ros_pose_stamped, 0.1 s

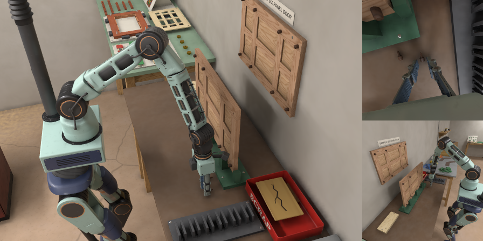R 457 -183 807, 4 1 -100, 6 -100 -1, 28. Base. Camera 199 -1180 1953, 14 77 -62, 98 -21 -5
pose: {position: {x: 0.4573, y: -0.1831, z: 0.8067}, orientation: {x: -0.999, y: -0.031, z: -0.022, w: 0.005}}
gripper: {position: 0.0280}
base: {forward: 0.0000, left: 0.0000, turn_left: 0.000}

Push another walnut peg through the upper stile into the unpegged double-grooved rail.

pose: {position: {x: 0.4576, y: -0.1834, z: 0.8016}, orientation: {x: -0.999, y: -0.031, z: -0.023, w: 0.004}}
gripper: {position: 0.0274}
base: {forward: 0.0002, left: 0.0001, turn_left: 0.000}
